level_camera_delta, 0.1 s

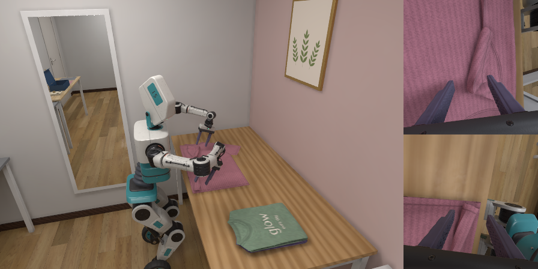R -31 979 1362, -45 89 -11, -86 -46 -21, 67. L -29 979 1883, -33 94 -8, -91 -34 -22, 70. Base. Camera 1050, -1 43 90, 100 3 0

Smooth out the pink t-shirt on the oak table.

R499499502504500485505 L497498497503500488500
